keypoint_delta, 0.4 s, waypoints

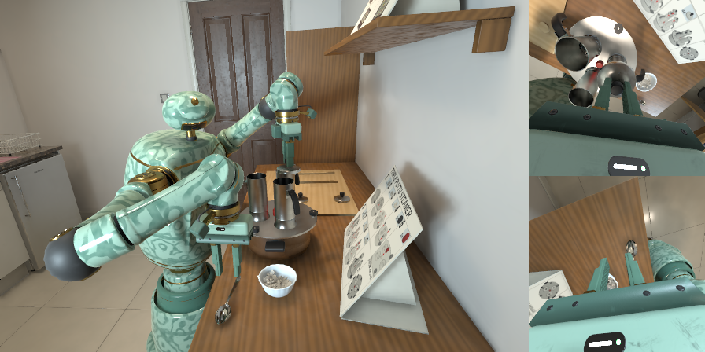R -101 391 515, -2 100 -8, -99 0 16, 30. L 59 250 833, 0 100 0, 23 0 -97, 20. Base. Camera 1388, -2 33 94, 100 6 0

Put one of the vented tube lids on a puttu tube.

R500500500 L499501496496500518505500479 B500500500
